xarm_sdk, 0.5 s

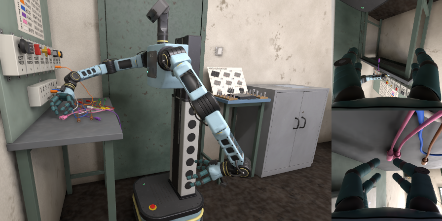R 599 18 862, 25 70 -67, -94 34 0, 25, tips 19 -21 131, 19 20 131, -19 21 131, -19 -21 131. L 3 365 605, 64 -67 -39, 68 72 -12, 112, tips 19 66 131, 19 -66 131, -19 -66 131, -19 66 131. Base. Camera 420 1070 1101, -34 -91 -24, -94 34 2
right.set_servo_cartesian([598.9, 18.3, 861.7, -179.7, 47.8, -109.6])
right.set_gripper_position(189)
right.move_thumb(18.8, -20.6, 130.6)
right.move_index(18.6, 20.5, 130.8)
right.move_middle(-18.6, 20.7, 130.8)
right.move_ring(-18.6, -21.0, 131.1)
left.set_servo_cartesian([2.5, 365.3, 604.9, -162.3, 65.9, 153.0])
left.set_gripper_position(850)
left.move_thumb(18.6, 66.0, 131.1)
left.move_index(18.6, -66.1, 131.0)
left.move_middle(-18.6, -66.1, 131.0)
left.move_ring(-18.6, 66.1, 131.1)
base.move(0.0, 0.0, 0.0)

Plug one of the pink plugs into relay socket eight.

right.set_servo_cartesian([595.9, 20.1, 845.9, -179.5, 48.1, -109.5])
right.set_gripper_position(206)
right.move_thumb(18.8, -20.6, 130.5)
right.move_index(18.6, 23.3, 131.6)
right.move_middle(-18.6, 20.9, 130.8)
right.move_ring(-18.6, -21.2, 131.2)
left.set_servo_cartesian([2.9, 365.5, 604.5, -162.3, 65.9, 153.0])
left.move_thumb(18.6, 66.1, 131.0)
left.move_ring(-18.6, 66.1, 131.0)
